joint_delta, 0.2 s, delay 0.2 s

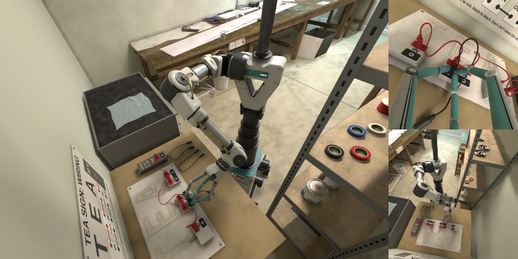R joints 110 4 -130 100 -127 84 46, 632 -73 49, 72 -39 -57, -48 -88 -1, 11, tips 0 -15 199, 7 9 198, -6 8 197. Torso joints 320. Base. Camera 860 178 835, -56 -42 -72, -50 86 -11

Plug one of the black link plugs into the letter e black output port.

R515657588409747344175515t500494500i510501502m490502502 B500500500
